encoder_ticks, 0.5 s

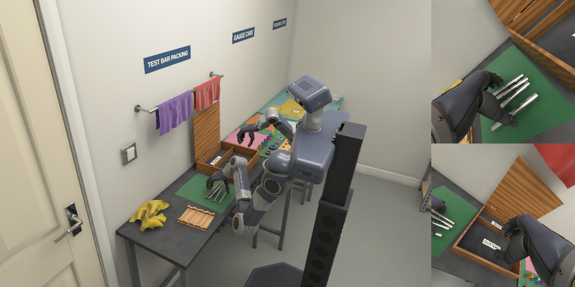R joints 64 59 -58 130 48 -101 37, 424 -240 1024, 11 0 -99, 99 0 11, 39, tips 15 20 124, 21 74 125, 4 74 125, -13 74 122, -27 76 110. L joints -4 25 -44 98 -10 -92 47, 458 -18 839, 0 0 -100, -100 1 0, 91, tips 14 6 125, 22 -100 125, 4 -99 125, -12 -100 122, -27 -97 106. Torso joints 556. Base. Camera -173 1129 1831, 44 -76 -48, -86 -50 1
2779,2720,1387,3532,2594,895,2474,39,15,20,124,21,74,125,4,74,125,-13,74,122,-27,76,110,1998,2338,1547,3168,1938,1003,2579,91,14,6,125,22,-100,125,4,-99,125,-12,-100,122,-27,-97,106,556,0,0,2048

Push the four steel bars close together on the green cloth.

2779,2720,1387,3532,2594,895,2474,39,15,20,124,21,74,125,4,74,125,-13,74,122,-27,76,110,1999,2342,1550,3152,1941,1017,2578,96,15,13,123,21,-106,124,4,-107,125,-13,-107,122,-29,-105,102,556,0,0,2048
